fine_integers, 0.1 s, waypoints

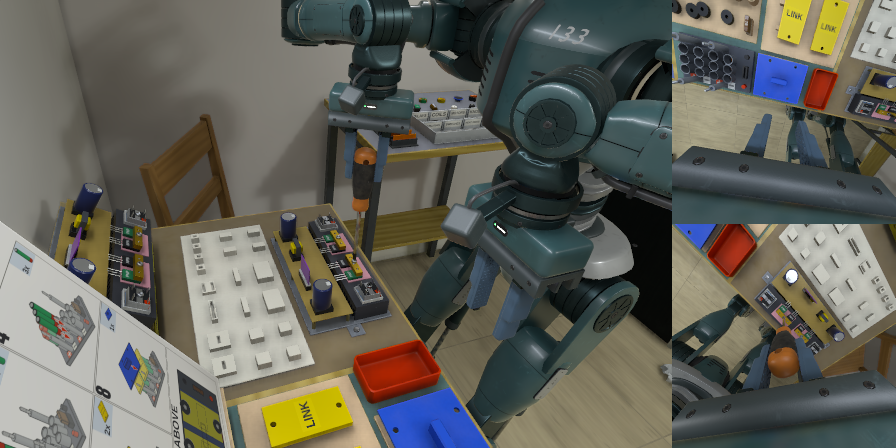R 343 -22 227, 0 -1 -100, 87 -49 0, 32. L 329 275 216, 0 0 -100, 0 -100 0, 34. Base. Camera 609 520 534, -32 -76 -56, -94 35 6
34328,-2215,22656,27064,15877,-69,3223,32886,27483,21617,-31402,-77,11,3446,0,0,0

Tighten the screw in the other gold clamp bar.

34327,-2214,22356,24756,19270,-60,1981,32899,27407,21562,-31469,74,-57,3446,-17,-10,0
